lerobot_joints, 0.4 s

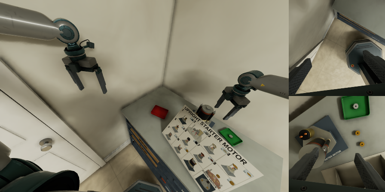R joints 96 54 -105 92 -86 80 -66, 633 -395 1098, 0 0 -100, -98 -22 0, 88. L joints -23 128 28 120 120 -73 42, 469 371 1290, 0 0 -100, 0 -100 0, 128. Torso joints 878. Base. Camera 136 17 1609, 72 16 -68, 21 -98 0
{"right_j1.pos": 96.3, "right_j2.pos": 54.3, "right_j3.pos": -105.0, "right_j4.pos": 91.9, "right_j5.pos": -86.4, "right_j6.pos": 79.8, "right_j7.pos": -65.7, "right_grip.pos": 69, "left_j1.pos": -23.2, "left_j2.pos": 127.5, "left_j3.pos": 27.6, "left_j4.pos": 120.3, "left_j5.pos": 119.9, "left_j6.pos": -72.9, "left_j7.pos": 42.3, "left_grip.pos": 100, "t1.pos": 878.0, "forward.pos": 0.0, "left.pos": 0.0, "turn_left.pos": 0.0}

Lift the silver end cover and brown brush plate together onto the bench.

{"right_j1.pos": 94.2, "right_j2.pos": 44.0, "right_j3.pos": -103.6, "right_j4.pos": 80.2, "right_j5.pos": -85.3, "right_j6.pos": 79.8, "right_j7.pos": -62.4, "right_grip.pos": 69, "left_j1.pos": -22.9, "left_j2.pos": 127.4, "left_j3.pos": 27.5, "left_j4.pos": 120.6, "left_j5.pos": 119.9, "left_j6.pos": -73.0, "left_j7.pos": 42.5, "left_grip.pos": 100, "t1.pos": 878.0, "forward.pos": 0.0, "left.pos": 0.0, "turn_left.pos": 0.0}
